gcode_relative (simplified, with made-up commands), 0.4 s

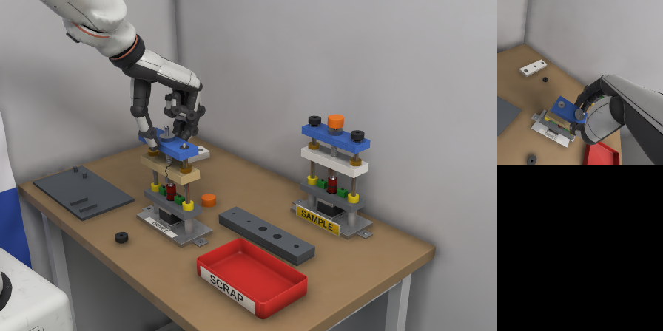R 548 98 199, 0 0 -100, 99 -12 0, 37, tips 21 38 176, 33 97 178, 9 97 177, -14 59 80, -31 59 73. Base. Camera -166 -754 651, 67 61 -42, 66 -75 -1

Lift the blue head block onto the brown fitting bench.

G91 G1 X0.7 Y0.8 Z14.1 A0.0 B0.0 C0.0 S22.2
M100 (thumb) -0.7 1.0 -0.1
M100 (ring) 0.4 1.4 -0.6
